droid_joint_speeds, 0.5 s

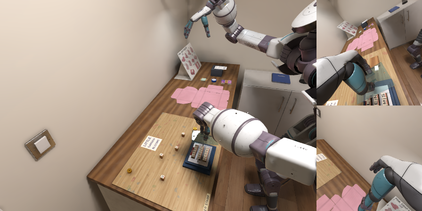R joints 115 60 -47 115 -101 107 -134, 620 -310 1376, 0 0 -100, 100 0 0, 119, tips 21 -14 152, 30 130 154, 6 130 155. L joints 112 65 -100 118 110 -53 -47, 562 193 962, -1 2 -100, -1 100 2, 31, tips 21 -31 153, 30 -81 155, 6 -83 154. Torso joints 474. Base. Camera 642 915 1644, 19 -81 -56, -98 -18 -8

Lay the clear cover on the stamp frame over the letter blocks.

[0.00, 0.00, 0.00, 0.00, 0.00, 0.00, 0.00, 0.00, 0.000, 0.000, 0.000, 0.000, 0.000, 0.000, 0.000, 0.000, 0.000, 0.07, 0.29, -0.12, 0.29, -1.17, 0.28, 1.92, 0.86, 0.000, 0.000, 0.000, 0.000, 0.000, 0.000, 0.000, 0.000, 0.000, -0.001, 0.000, 0.000, 0.000]
